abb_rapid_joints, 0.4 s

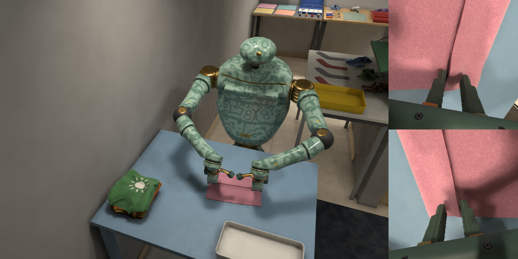R joints 87 12 -97 67 135 -112 -7, 487 -72 29, -36 -6 -93, 92 13 -37, 24. L joints 90 27 -102 83 135 -100 3, 459 126 29, -38 -6 -92, -91 -14 39, 24. Torso joints 284. Base. Camera 1433 199 1072, -74 -29 -60, -36 93 -2
T_ROB_R: MoveAbsJ [87.2,11.9,-96.8,66.7,134.6,-111.8,-6.9], vmax, fine, tool0;
T_ROB_R: g_MoveTo 23.8;
T_ROB_L: MoveAbsJ [90.1,26.5,-101.8,82.5,134.9,-99.8,3.1], vmax, fine, tool0;
T_ROB_L: g_MoveTo 23.9;
Set_torso [284.2];
Set_base [0.0,0.0,0.0];

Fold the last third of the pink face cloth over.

T_ROB_R: MoveAbsJ [87.0,15.2,-95.1,74.6,120.8,-103.0,-6.3], vmax, fine, tool0;
T_ROB_L: MoveAbsJ [91.1,29.0,-101.6,89.9,120.3,-93.0,6.9], vmax, fine, tool0;
Set_base [0.0,0.2,0.0];
